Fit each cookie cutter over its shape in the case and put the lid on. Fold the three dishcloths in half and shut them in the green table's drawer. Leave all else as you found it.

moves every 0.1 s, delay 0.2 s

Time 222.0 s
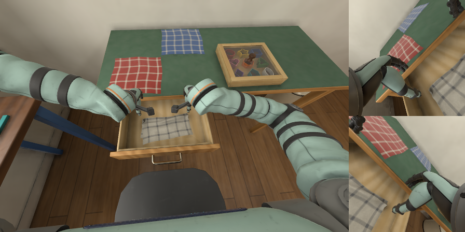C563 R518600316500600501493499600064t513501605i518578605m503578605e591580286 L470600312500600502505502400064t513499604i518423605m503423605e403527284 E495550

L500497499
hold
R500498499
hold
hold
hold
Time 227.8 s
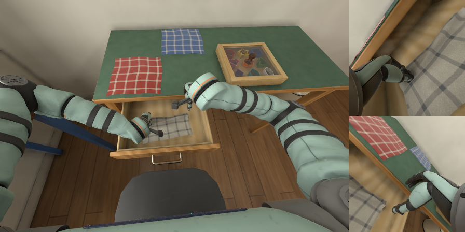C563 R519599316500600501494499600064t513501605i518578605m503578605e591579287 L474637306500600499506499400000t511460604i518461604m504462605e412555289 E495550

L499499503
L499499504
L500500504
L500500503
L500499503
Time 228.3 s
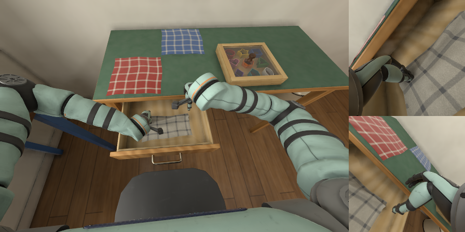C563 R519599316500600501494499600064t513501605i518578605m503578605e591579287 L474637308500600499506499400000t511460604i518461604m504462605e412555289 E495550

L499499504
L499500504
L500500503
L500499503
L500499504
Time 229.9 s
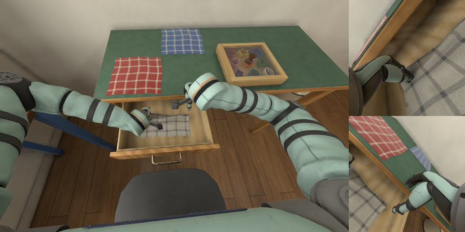C563 R519599316500600501494499600064t513501605i518578605m503578605e591579286 L474636311500600500507499400000t512459604i518461604m504462605e411553288 E495550

L497493487496500500500t505472485
L496495482495500500500t501504500i500497501m500496500
L496495480494500500500
L496496480493500500500e496493499
L496497481494500499500t502495498i499506498m500501499e495494498
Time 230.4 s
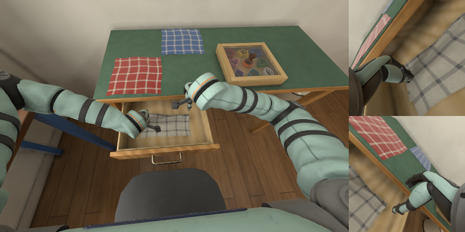C563 R519599316500600501494499600064t513501605i518578605m503578605e591579286 L471632303500600490507490401000t511461604i518457606m503460605e408550288 E495550

L496498482495500499500t502490497i498509497m501503499e496497498
L497500485496500500500t501498499i499504499m500500501e497500498
L498502487497500500500t501502500i500501500m500498501e498503498
L498503488497500500500t501503500i501500500m499498501
L498503488t500501500i501501500
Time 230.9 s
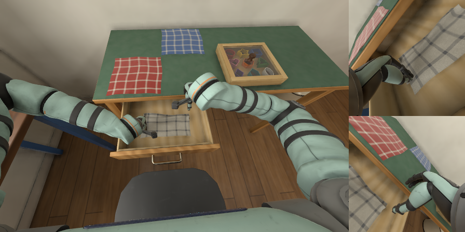C563 R519599316500600501494499600064t513501605i518578605m503578605e591579286 L470633295501599483506483402000t511461603i518458606m503459605e406549287 E495550

L498503489498500500500t500499499i500502499m499499500
L499504491
L500504495499500500500t500501500i500501500
L500504498t500500499
L500503499
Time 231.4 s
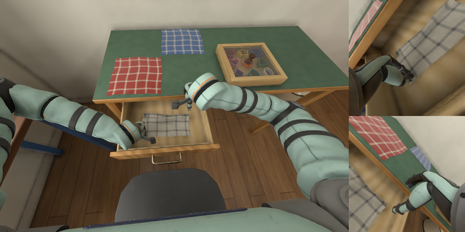C563 R519600316500600501494499600064t513501605i518578605m503578605e591579286 L469636290501598480506480402000t511462603i519459605m502459605e405552286 E495550

L500502499t500499500
L500502499t500499500i500501500
hold
Lt501492498i499507497m501505499
Lt503481493i497514493m501509497
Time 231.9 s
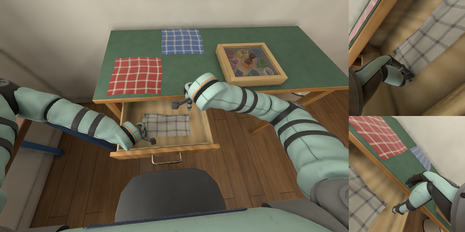C563 R519600316500600501494499600064t513501605i518578605m503578605e591579286 L469637290501598479506479402000t511462603i520458605m502459605e405553286 E495550

Lt504472487i496519490m502512495
hold
L500499499t505475486i498517490
Lt505475486i498518490m502512493
Li497518490
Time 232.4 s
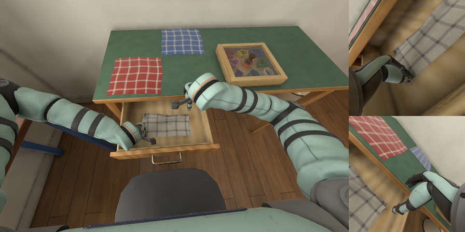C563 R519600316500600501494499600064t513501605i518578605m503578605e591579286 L469637290501598479506479402000t512456603i518461604m503461606e405553286 E495550

hold
hold
Lt505475486
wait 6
L500499500
L500499502
L499499503
L499500503
L499500503
L499499503
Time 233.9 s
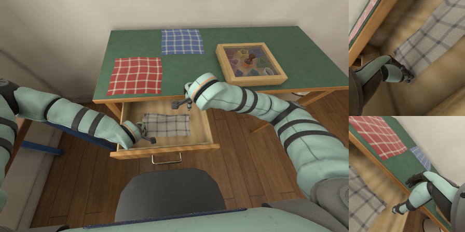C563 R519600316500600501494499600064t513501605i518578605m503578605e591579287 L468638292501598479506479402000t512456603i518461604m503462606e405553286 E495550

L499500503
L500500503
L500500503
L499500503
L499500503
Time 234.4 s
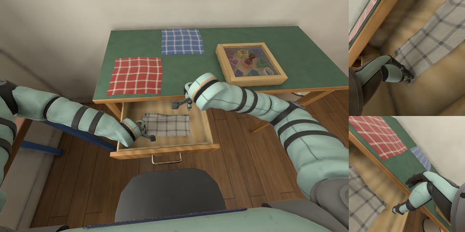C563 R519600316500600501494499600064t513501605i518578605m503578605e591579287 L468638294501598479506479402000t512455603i518462604m503463605e405553286 E495550

L499500503
L499500504
L499500504
L499501502
L500500501
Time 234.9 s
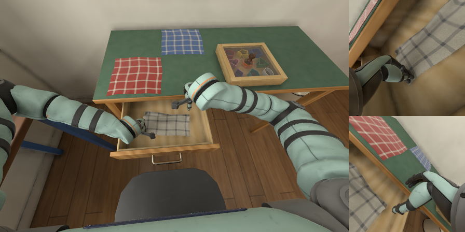C563 R519600316500600501494499600064t513501605i518578605m503578605e591579287 L468638296501598479506479402000t512455603i518462604m503463605e404552286 E495550

hold
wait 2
L500499498
L500498498
L500496498
L501494498t505477487
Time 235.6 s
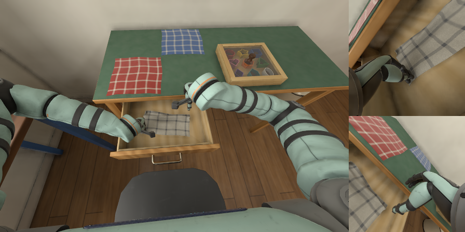C563 R519600316500600501494499600064t513501605i518578605m503578605e591579287 L467638297501598480506479402000t512455602i518462604m503463605e404552285 E495550

L501493498
L499491498
L496488499501500500500t503487493i498510494m500502497
L492484501503500500500t502507500i499496499m500492500
L490483501503501500500t501520502i500485501m499482502
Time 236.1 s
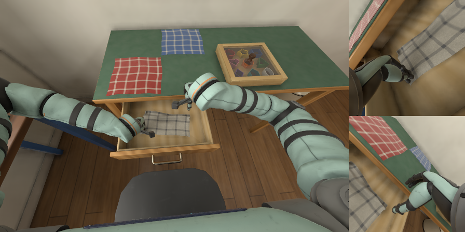C563 R519599316500600501494499600064t513501605i518578605m503578605e591579286 L467635296501598480506480402000t512455602i518461604m503463605e403549285 E495550

L489483500503500501500t502514503i500493502m500495501
L489482501504500501500t501516504i500493502m500493501
L489482503504500500500t501520504i501487503m500491501
L489483503504500500500t501524503i501483502m500486500
L489483504503500501500t501523502i500481501m501486500
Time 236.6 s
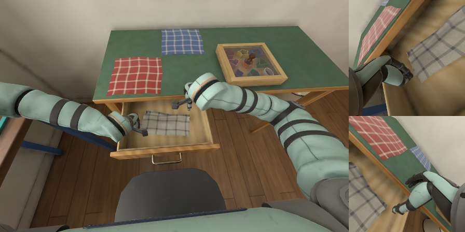C563 R519600316500600501494499600064t513501605i518578605m503578605e591579286 L461625298501599486506486401000t510459601i518458603m503453605e396542281 E495550

L490485504503500501500i500487500m501488500e493485494
L492488503503500500500t501508501i499493500e494489494
L494490502502500500500
L496492501t501501500
hold
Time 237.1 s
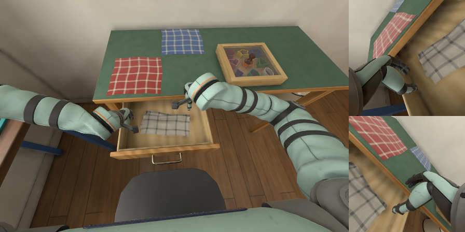C563 R519599316500600501493499600064t513501605i518578605m503578605e591579286 L456618300501600493506493400040t512487605i518435606m503435605e391536276 E495550

hold
hold
hold
L500498499501500500500
hold
L500499499
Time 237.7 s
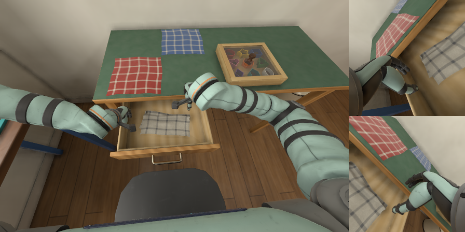C563 R519599316500600501494499600064t513501605i518578605m503578605e591579286 L455617301501600493506493400040t513487604i518435606m503434605e391535276 E495550

hold
Rt500501500i500497500m500497500 L500498499t500498500i500501500m500502500
R499498500t500504500i500495500m500496500 L499495500t500495500i500504500
R497497502499500500500i500496500m500496500 L499491501t500498500i500501500
R494495504t500503500 L498486502501500501500
R493494506t500503500i500497500 L496482503502500501500
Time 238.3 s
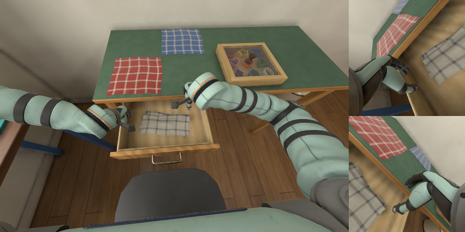C563 R518599317500600500494500600057t513504605i518573605m503574605e591578287 L455614301501600494506494400035t513484604i518437606m504436605e390534275 E495550

R492494507t500510500i500492500m500496499 L495478504
R490494509500500500500t500503500i500498500m500497500 L494475507502500500500
R485494515t500503500i500498500m500496500 L491478516
R481496520t500503500i500497500m500498500 L488482525502499500500
R480496523500500500500t501511499i500491500m500496500 L486484530
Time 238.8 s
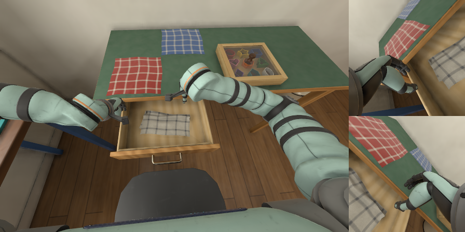C563 R511597324500600499494501600047t513510605i518569605m504569605e584577291 L451603308500600497506497400036t513485604i518436606m504436605e387527270 E495550

R480496524t500503500i500497500m500496500 L486485531502500501500
R480497523m500498500 L487487531e501494499
R480498523t500505499i500496499m500497499 L488491532502500500500e502495501
R480500524t499500500i500499500m500498500 L489495533
R480500523 L489498534
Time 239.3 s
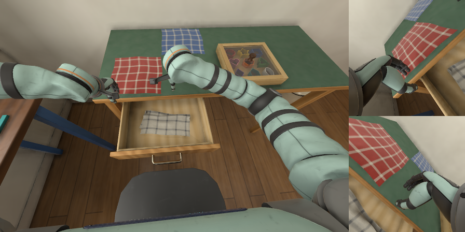C563 R501596336501600498494502600036t513515605i518563605m504565605e572574295 L444597324500600499507499400036t513485604i518436606m504436605e386522267 E495550

R481501523t500498500 L489500534
R481502524i500501500 L490500534
R482502523 L491500533
R484502521 L492501530
R488505517 L495505524
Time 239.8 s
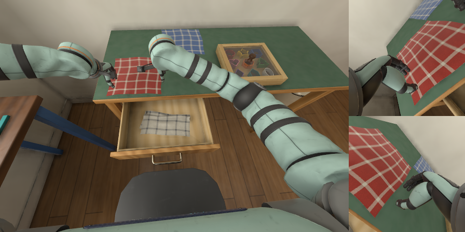C563 R489598351501600498494502600036t513515604i518563605m504564605e559570298 L438598345500600499507499400036t513485604i518436606m504436605e390525272 E495550

R492507513 L497508519
R495508512 L498508517e512507513
R495508511 L499508517
R496507510 L499507515
R496505508 L499506512
